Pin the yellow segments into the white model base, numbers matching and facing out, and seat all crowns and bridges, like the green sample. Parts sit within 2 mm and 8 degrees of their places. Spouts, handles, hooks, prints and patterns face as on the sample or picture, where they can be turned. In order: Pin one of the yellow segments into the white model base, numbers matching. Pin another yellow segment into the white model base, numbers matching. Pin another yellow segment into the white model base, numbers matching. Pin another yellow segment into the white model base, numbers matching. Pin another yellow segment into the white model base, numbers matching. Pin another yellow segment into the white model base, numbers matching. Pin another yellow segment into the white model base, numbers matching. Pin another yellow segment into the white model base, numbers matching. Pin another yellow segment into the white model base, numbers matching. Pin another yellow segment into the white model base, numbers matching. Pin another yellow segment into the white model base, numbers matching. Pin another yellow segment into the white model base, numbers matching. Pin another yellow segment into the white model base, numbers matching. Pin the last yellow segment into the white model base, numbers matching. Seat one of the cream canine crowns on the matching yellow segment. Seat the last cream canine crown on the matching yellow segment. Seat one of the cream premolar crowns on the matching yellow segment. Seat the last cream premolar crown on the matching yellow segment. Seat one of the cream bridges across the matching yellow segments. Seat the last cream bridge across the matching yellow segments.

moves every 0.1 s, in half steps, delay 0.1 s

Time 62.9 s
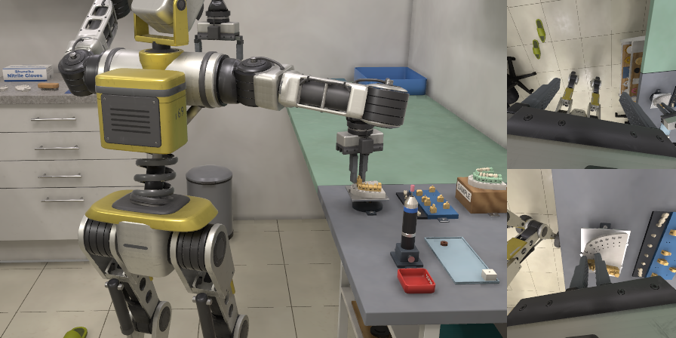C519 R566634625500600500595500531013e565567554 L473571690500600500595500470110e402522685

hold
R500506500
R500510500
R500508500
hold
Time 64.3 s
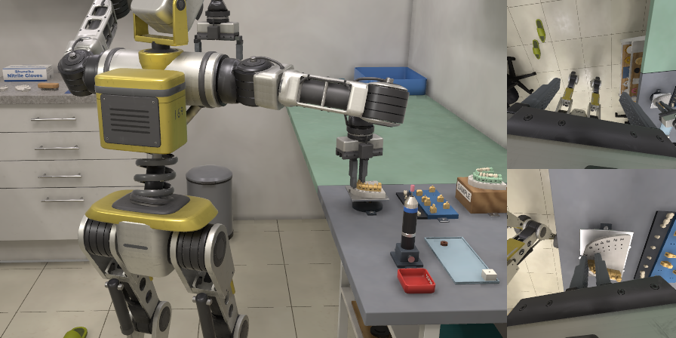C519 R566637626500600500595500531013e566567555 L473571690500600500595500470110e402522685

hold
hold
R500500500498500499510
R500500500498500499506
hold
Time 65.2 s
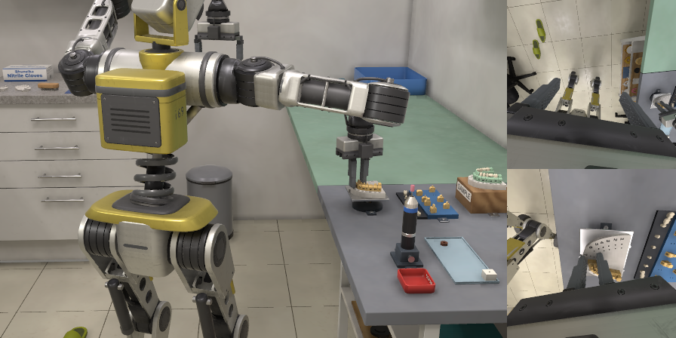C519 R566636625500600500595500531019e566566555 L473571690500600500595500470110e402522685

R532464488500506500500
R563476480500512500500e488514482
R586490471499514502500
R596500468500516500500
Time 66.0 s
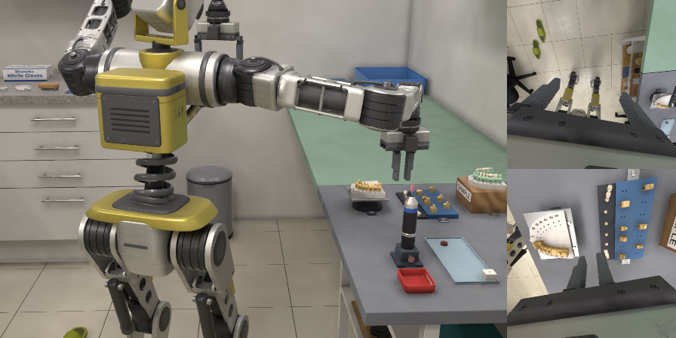C519 R595629616499600500599501515019e564567552 L473571690500600500595500470110e402522685

R573538476501514498500
R548544484499510498500
R523540492
R507530498
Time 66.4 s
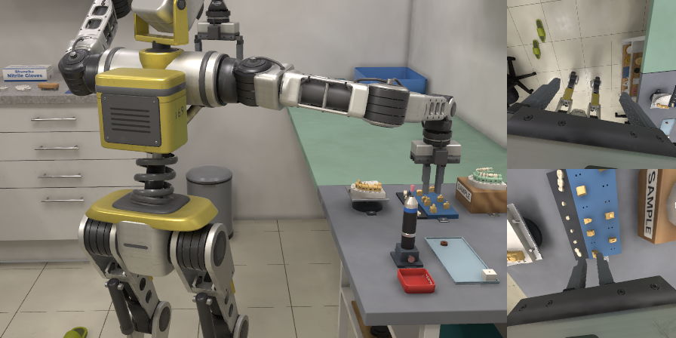C519 R611637611500600500600500505019e567567556 L473571690500600500595500470110e402522685

R500516500
R500506500500502500500
hold
R500500500500500500500
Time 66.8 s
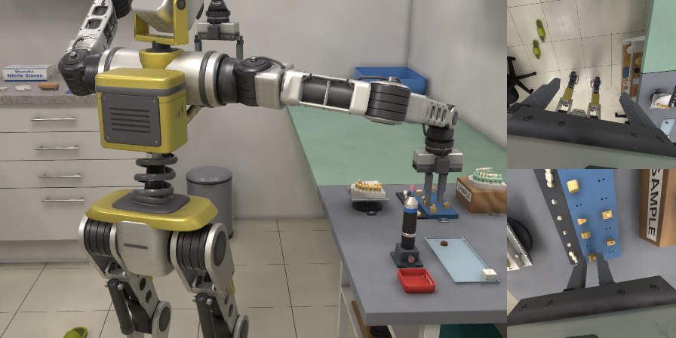C519 R612641610500600500600500504019e567566558 L473571690500600500595500470110e402522685

R500502500
R500514500
R500528500
R499528502
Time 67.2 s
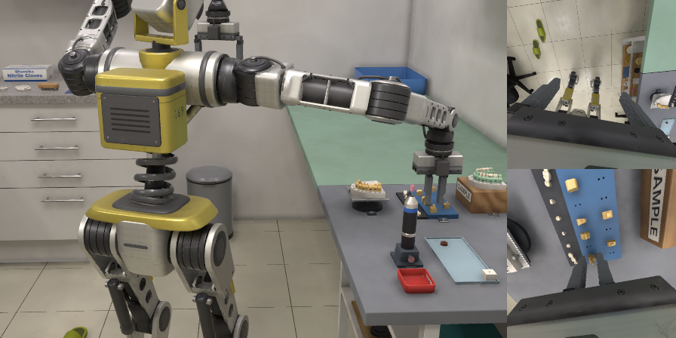C519 R612644610500600500600500504019e567566558 L473571690500600500595500470110e402522685

R500520500
hold
R500502500
hold
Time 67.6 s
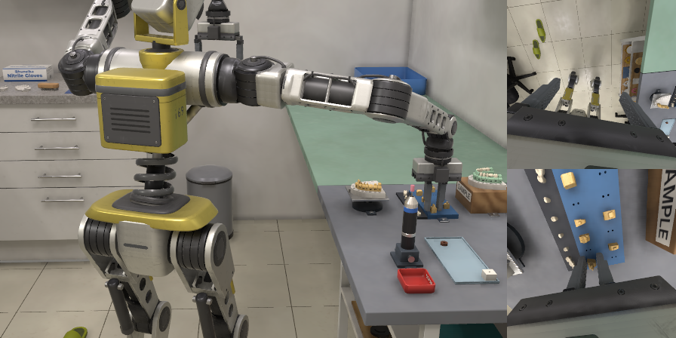C519 R612647610500600500600500504019e568566560 L473571690500600500595500470110e402522685

R500500500500500500494
R500500500
R500500500500500500495
hold
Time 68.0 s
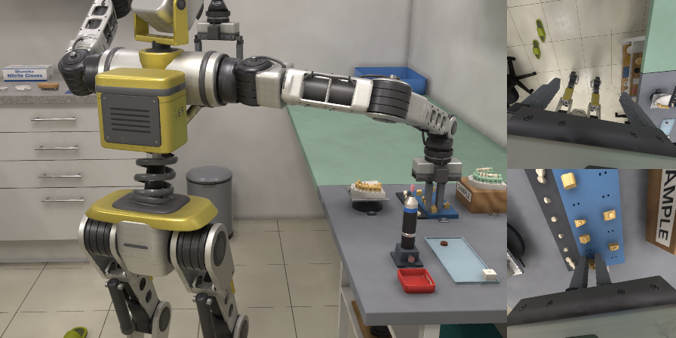C519 R612647610500600500600500504013e568566560 L473571690500600500595500470110e402522685

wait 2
R500482500
R498462501
R488438505500506500500e489510478
R474422512500510500500e488512476
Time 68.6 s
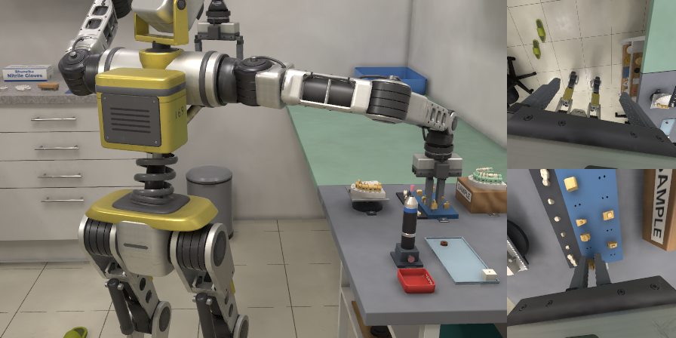C519 R612643611500600500600500504013e567566558 L473571690500600500595500470110e402522685

R446424523500514500500e486512476
R418438534500516500500
R402462540500516500500
R393486544499516502500
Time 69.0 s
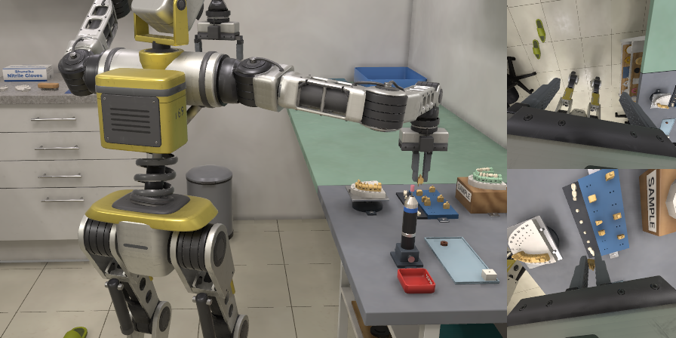C519 R601627615501600501600499494013e564568553 L473570690500600500595500470110e402522685

R391498545499518502500
R393504546499516502500e510498517
R407510539499514502500e513498522
R428516530499510502500e513496522
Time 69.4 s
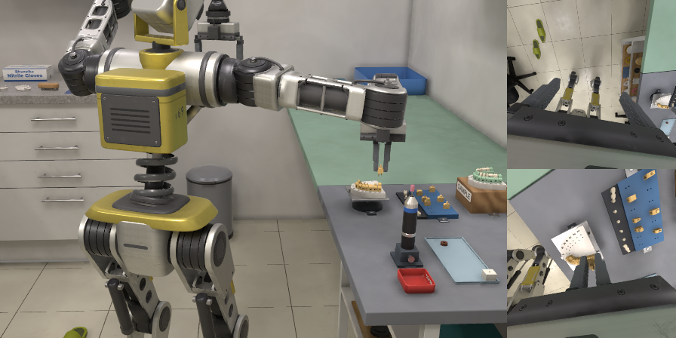C519 R577626625501600500598499481013e565567553 L473571690500600500595500470110e402522685

R459526516499506502500
R486532507
R498528501
R500520500
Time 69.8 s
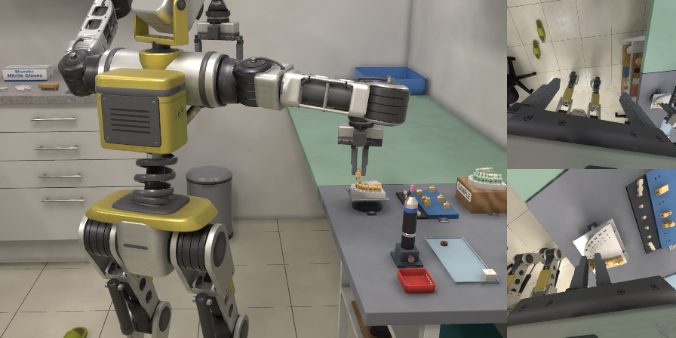C519 R567631629500600500597500476013e567566557 L473571690500600500595500470110e402522685

R500510500
hold
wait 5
R501502498
R501502496
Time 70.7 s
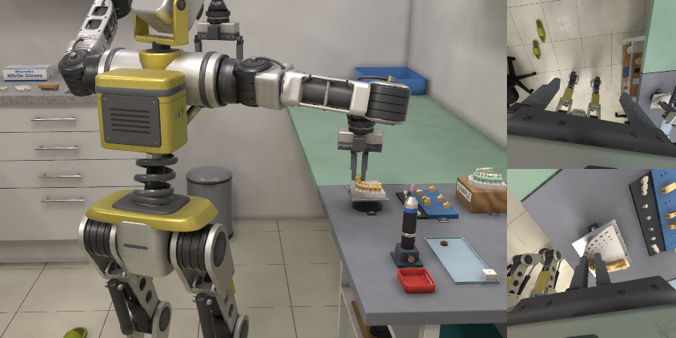C519 R567633629500600500597500476013e567566558 L473571690500600500595500470110e402522685

hold
hold
hold
R500506500
R500510500
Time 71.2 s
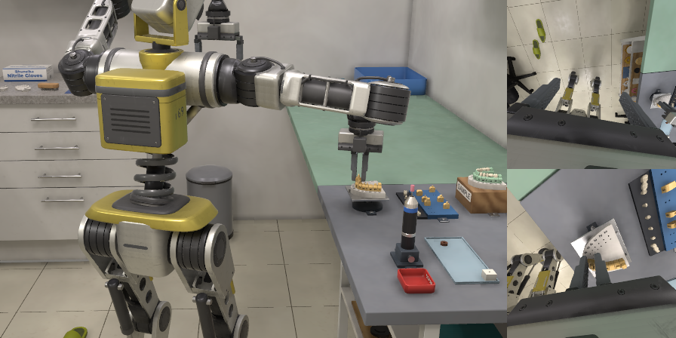C519 R567634628500600500597500476013e567566557 L473571690500600500595500470110e402522685

hold
R500504500
hold
hold
R500508500
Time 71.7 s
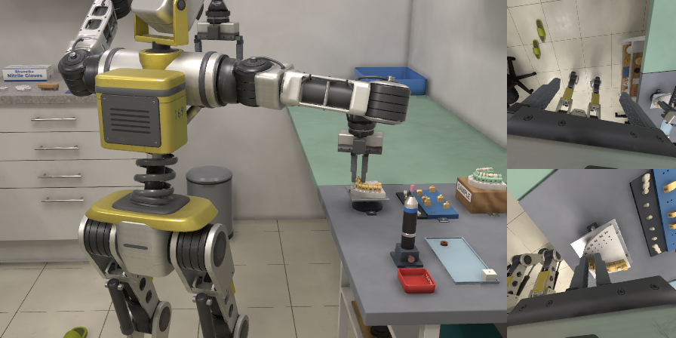C519 R567635628500600500597500476013e567566557 L473571690500600500595500470110e402522685

R500514500
R500518500
R501518498
hold
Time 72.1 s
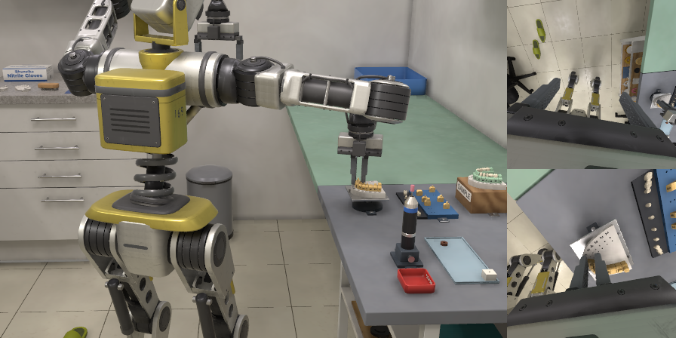C519 R567636628500600500597500476013e567566558 L473571690500600500595500470110e402522685

hold
R501506498
R500502500
R500500500
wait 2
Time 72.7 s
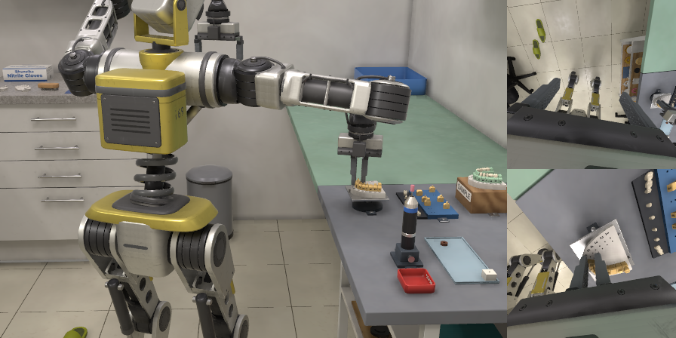C519 R567637628500600500597500476013e567566558 L473571690500600500595500470110e402522685

R501500498500500500510
R501500498500500500506
R500500500
hold
R500488500
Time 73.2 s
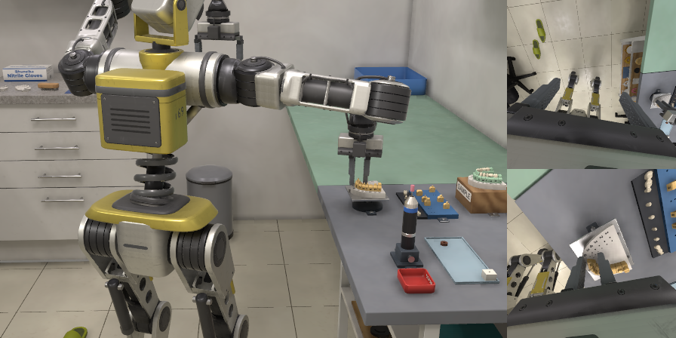C519 R567637628500600500597500476023e567566558 L473571690500600500595500470110e402522685

R500466500
R516460500502498501500
R548470500500492500500
R575484499500486500500
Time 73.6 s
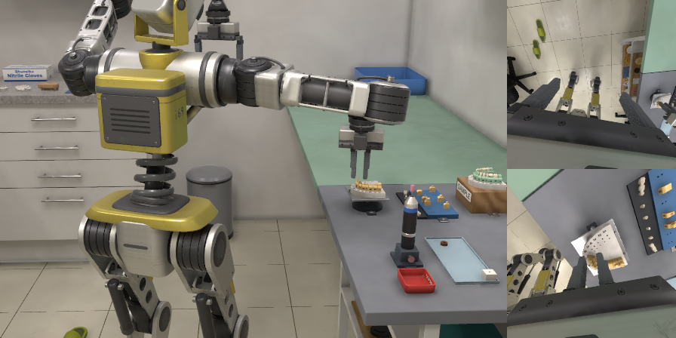C519 R569631628500600500597500477019e567566556 L473571690500600500595500470110e402522685

R589496501500484500500e505502512
R595502501500484500500e509500519
R597504501500484500500e513494528
R598512499500484500500
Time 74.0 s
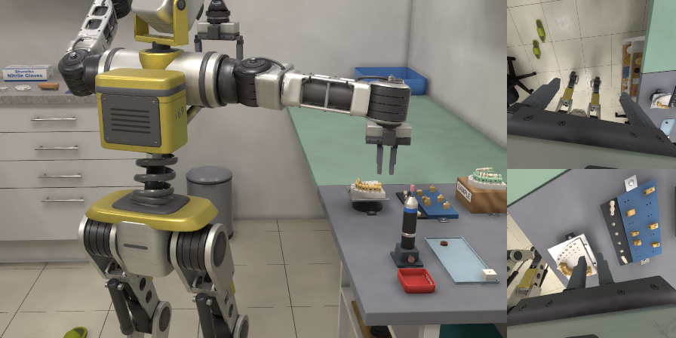C519 R587629629500600500599500488019e568566559 L473571690500600500595500470110e402522685

R593524500500484500500
R579534500501484498500
R558542499499486498500
R535542499499492498500
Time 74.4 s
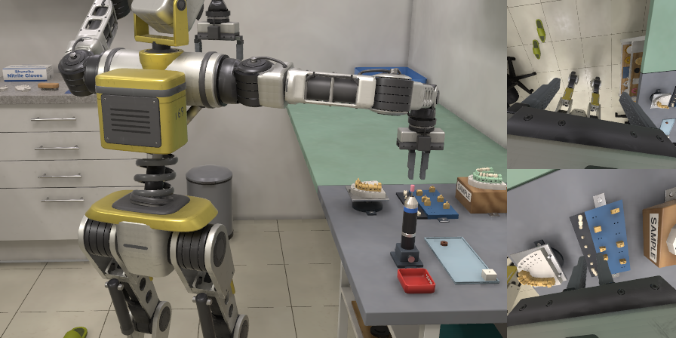C519 R607634629499600500600501500019e571564568 L473571690500600500595500470110e402522685

R515534500
R502522501
R498510499
hold
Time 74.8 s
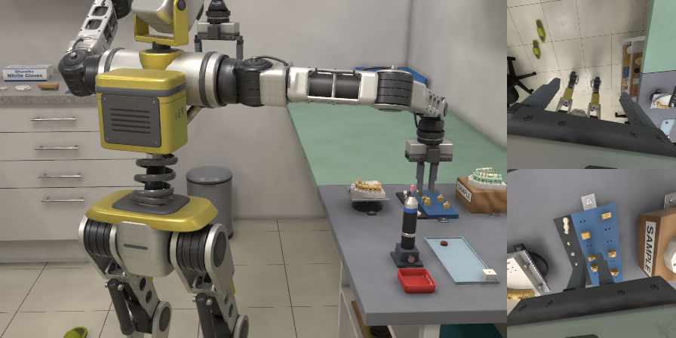C519 R612641629500600500600500504019e573563573 L473571690500600500595500470110e402522685

hold
hold
R500514500
R499530502
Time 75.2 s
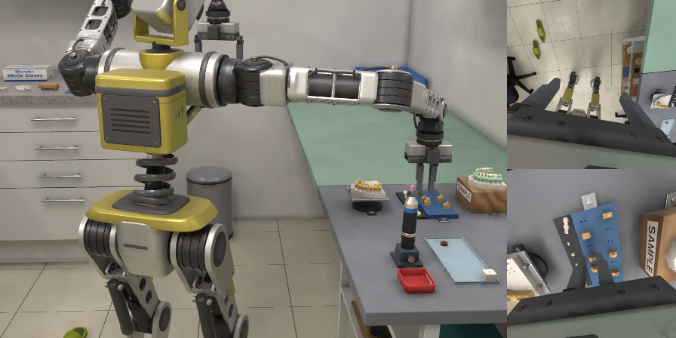C519 R611642629500600500600500504019e573563573 L473571690500600500595500470110e402522685

R500530500
R500520500
R500510500
hold
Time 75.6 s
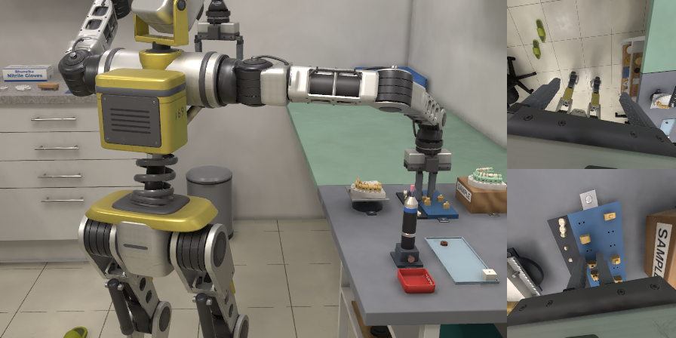C519 R611647629500600500600500504019e573563575 L473571690500600500595500470110e402522685

hold
R500498500502500501494
hold
R500500500500500500495
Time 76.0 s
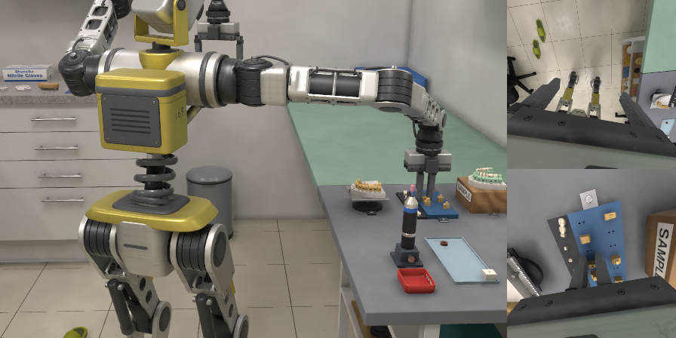C519 R611647629500600500600500504014e573563575 L473571690500600500595500470110e402522685

hold
R500500500500500500495
hold
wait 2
R500484500
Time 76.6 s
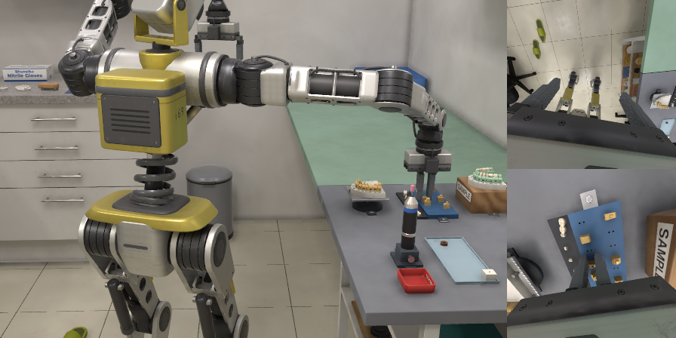C519 R611647629500600500600500504014e573563575 L473571690500600500595500470110e402522685

R500462500500502500500
R489442501500516500500
R477430502500532500500
R452428502498540499500
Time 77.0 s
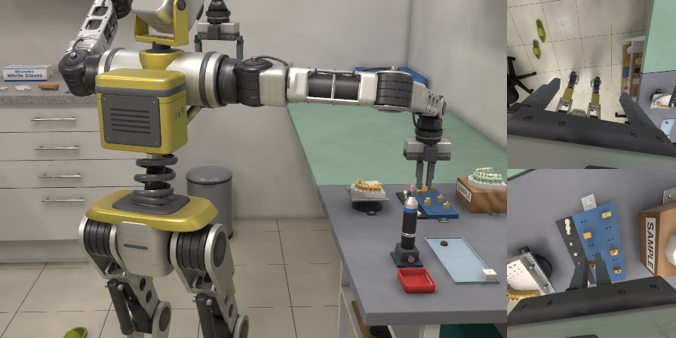C519 R610638629500600501600500495014e572563571 L473571690500600500595500470110e402522685

R429436504498546501500
R410458505499548502500e483512462
R400482504499548502500e486516467
R395494505500548500500e489512478
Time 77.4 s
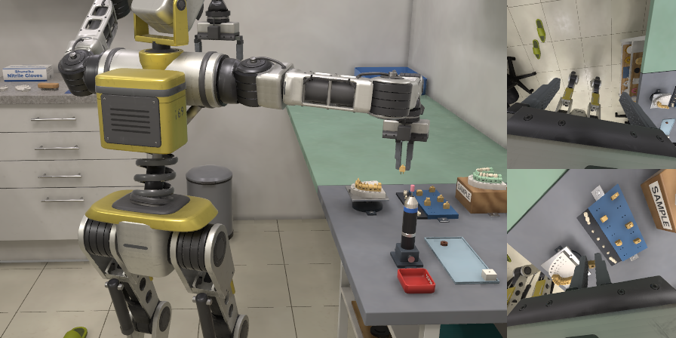C519 R593626630500600500592500461014e569565562 L473571690500600500595500470110e402522685

R397502506499548502500e492506483
R412508505499542502500e496500491
R431516504499532502500e499498496
R462526502499518502500
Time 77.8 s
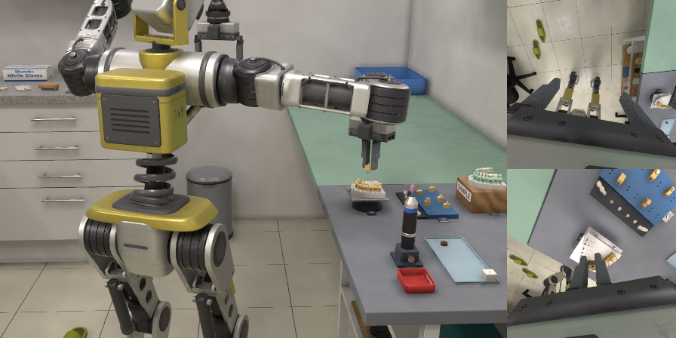C519 R573626630501600500575500433014e567566558 L473571690500600500595500470110e402522685

R487532501
R498530499
R500520500
R500510500
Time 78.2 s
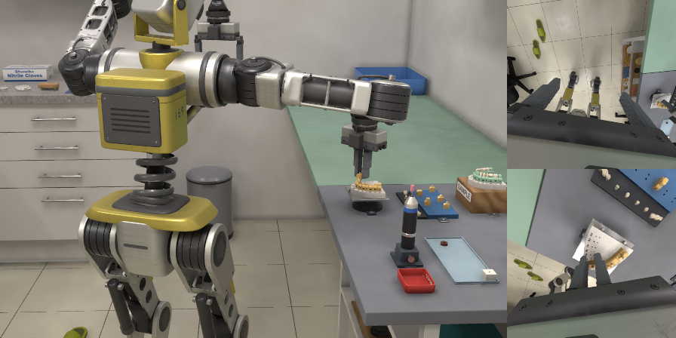C519 R570633630500600500571500430014e568566559 L474571690500600500595500470110e402522685

hold
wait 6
R499500498
hold
hold
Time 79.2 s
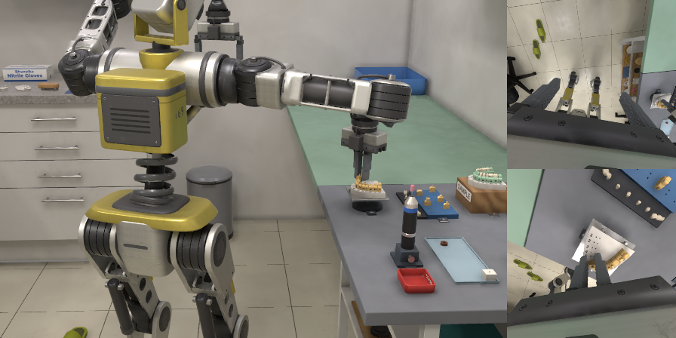C519 R570633630500600500571500430014e568566559 L473571690500600500595500470110e402522685

hold
R500506500
R500512500
hold
hold
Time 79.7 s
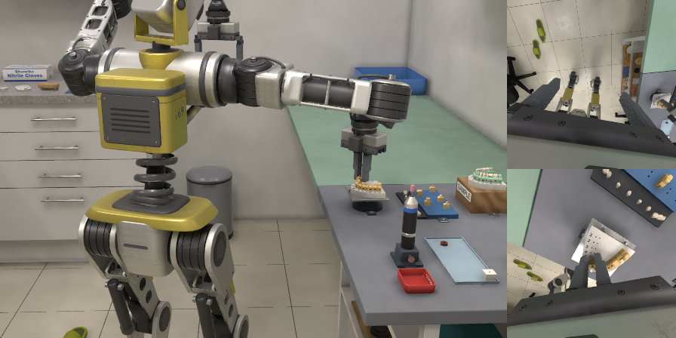C519 R569634630500600500571500430014e568566559 L473571690500600500595500470110e402522685

hold
R500508500
R500514500
R500516500
R500518500
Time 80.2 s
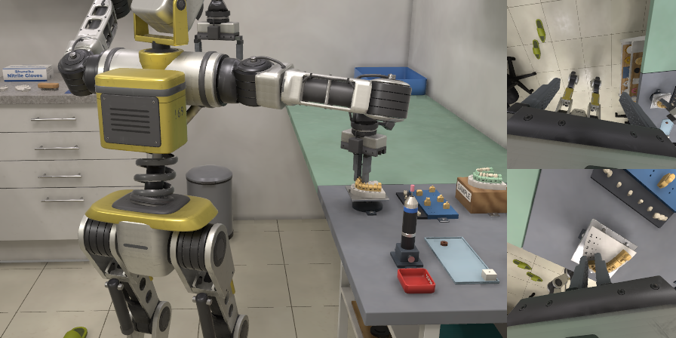C519 R569635630500600500571500430014e568565560 L473571690500600500595500470110e402522685

hold
hold
R500504500
R500500500
R500498500
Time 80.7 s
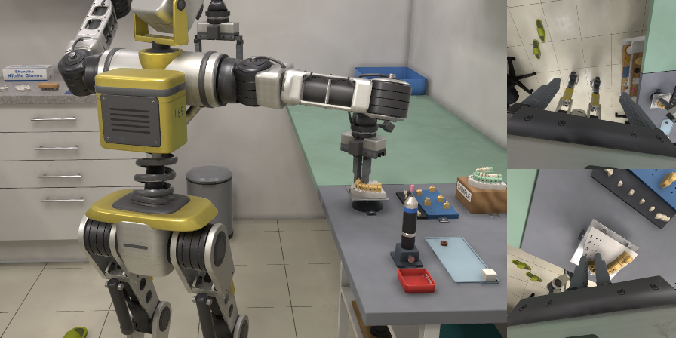C519 R569637630500600500571500430014e568565560 L473571690500600500595500470110e402522685

hold
hold
R500498500500502500510
R500498500500502500506
hold
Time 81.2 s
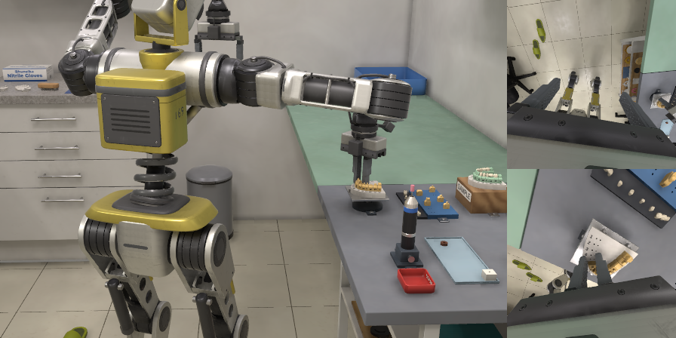C519 R569637630500600500571500429024e568565560 L473571690500600500595500470110e402522685

hold
hold
hold
hold
hold
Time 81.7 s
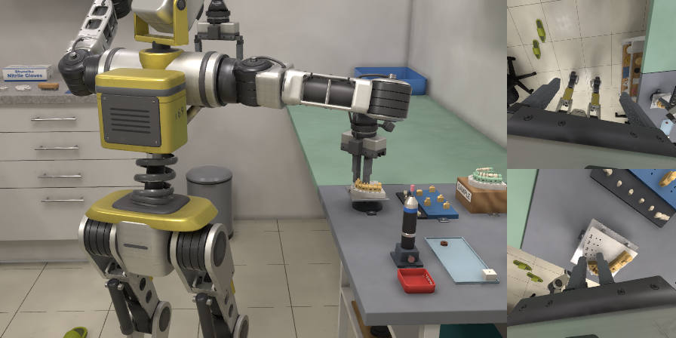C519 R569636630500600500571500429020e568565560 L473571690500600500595500470110e402522685

R500488500
R500468500
R520460495500490500500e493512488
R556470486500474500500
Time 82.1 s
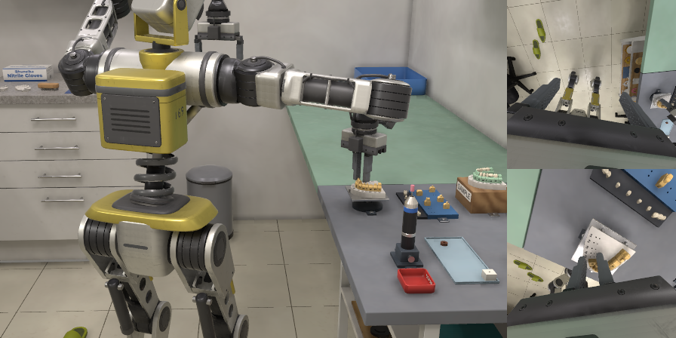C519 R569633630500600500571500429020e568565559 L473571690500600500595500470110e402522685

R587484478500462500500
R605496470500456500500
R614500470500452500500
R615502471500452500500
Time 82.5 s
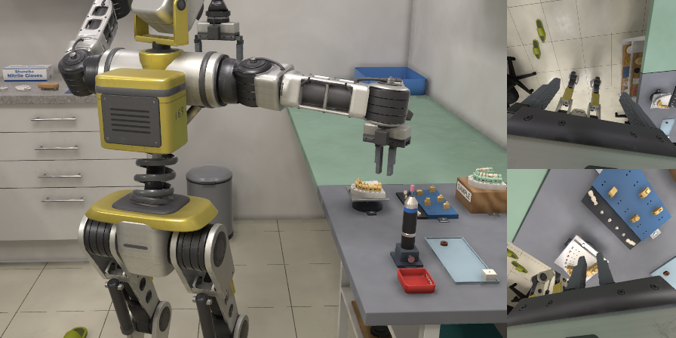C519 R587629626500600500586500449020e567567557 L473571690500600500595500470110e402522685

R615510471501452498500
R614520470501450498500
R598532474501454498500
R571546482501462498500
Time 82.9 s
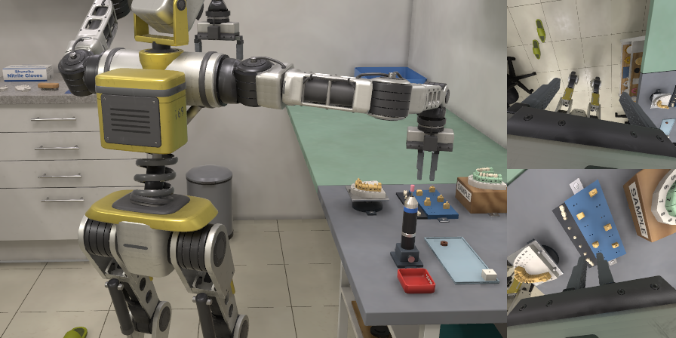C519 R612631620499600500599501484020e569564562 L473571690500600500595500470110e402522685

R542548490501474498500
R518538496499488498500
R504522499
R500510500
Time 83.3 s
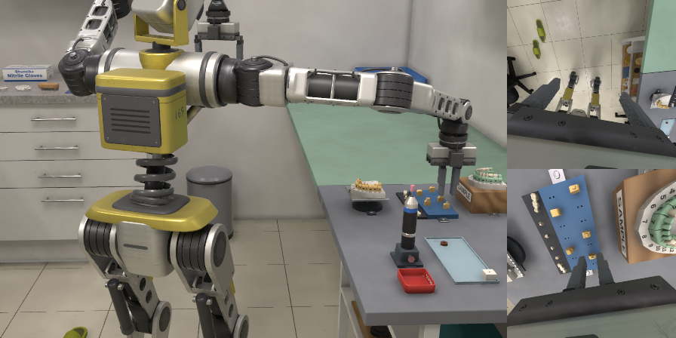C519 R622640617500600500600500504020e572563570 L473571690500600500595500470110e402522685

hold
R500500500
hold
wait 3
R500516500
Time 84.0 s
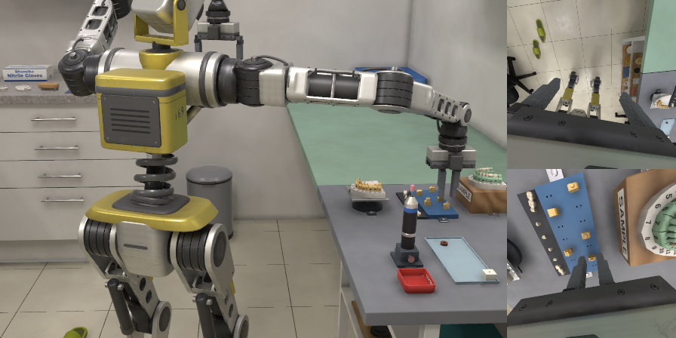C519 R623641617500600500600500504020e572563571 L473571690500600500595500470110e402522685

R500530500
R500528500
R499520502
R500512500
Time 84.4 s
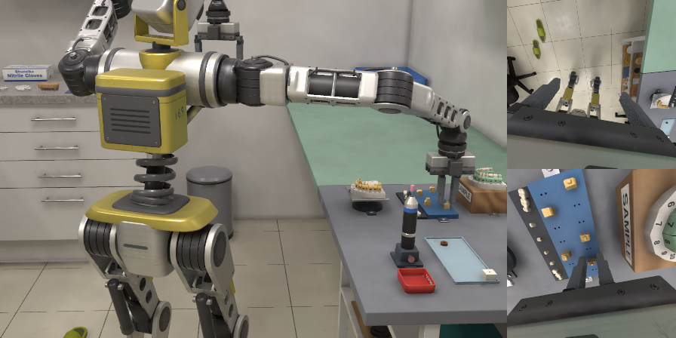C519 R623646617500600500600500504020e572564573 L474571690500600500595500470110e402522685

hold
hold
R500498500500500500494
hold
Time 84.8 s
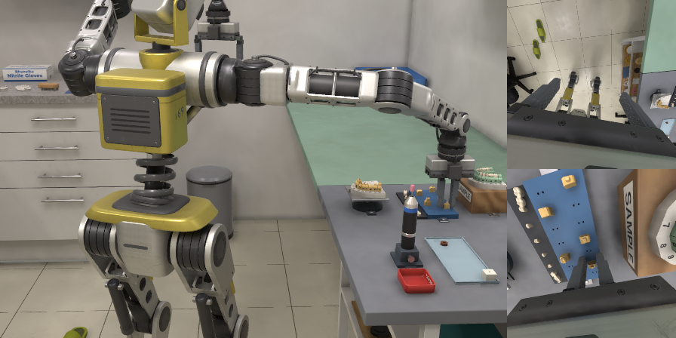C519 R623647617500600500600500504020e573564573 L473571690500600500595500470110e402522685

hold
R500500500500500500495
hold
R500500500500500500495
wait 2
R500484500
